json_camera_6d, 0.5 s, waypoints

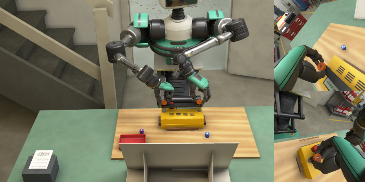R 127 49 1841, 8 85 52, 80 -36 48, 21, tips 14 28 125, 24 64 125, 7 65 125, -10 43 56, -22 41 51. L 294 45 1829, 6 85 53, -90 -18 40, 21, tips 14 -28 125, 25 -64 126, 6 -64 125, -11 -43 56, -22 -42 51. Base. Camera 1151, -6 -85 -53
{"right": {"position": [0.127, 0.049, 1.841], "rotation": [-0.593, -0.376, 0.712, 0.801, -0.362, 0.477], "gripper": 0.021, "thumb": [0.014, 0.028, 0.125], "index": [0.024, 0.064, 0.125], "middle": [0.007, 0.065, 0.125], "ring": [-0.010, 0.043, 0.056], "little": [-0.022, 0.041, 0.051]}, "left": {"position": [0.294, 0.045, 1.829], "rotation": [-0.437, 0.495, -0.751, -0.897, -0.184, 0.401], "gripper": 0.021, "thumb": [0.014, -0.028, 0.125], "index": [0.025, -0.064, 0.126], "middle": [0.006, -0.064, 0.125], "ring": [-0.011, -0.043, 0.056], "little": [-0.022, -0.042, 0.051]}, "base": [0.000, 0.000, 0.000]}

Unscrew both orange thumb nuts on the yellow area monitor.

{"right": {"position": [0.125, 0.048, 1.839], "rotation": [0.413, -0.498, 0.762, 0.907, 0.155, -0.391], "gripper": 0.030, "thumb": [0.014, 0.025, 0.124], "index": [0.024, 0.070, 0.125], "middle": [0.006, 0.070, 0.124], "ring": [-0.010, 0.043, 0.056], "little": [-0.021, 0.041, 0.052]}, "left": {"position": [0.295, 0.045, 1.826], "rotation": [-0.997, 0.077, -0.013, -0.051, -0.520, 0.853], "gripper": 0.031, "thumb": [0.015, -0.023, 0.124], "index": [0.024, -0.069, 0.125], "middle": [0.006, -0.069, 0.125], "ring": [-0.010, -0.041, 0.062], "little": [-0.021, -0.040, 0.056]}, "base": [0.000, 0.000, 0.001]}
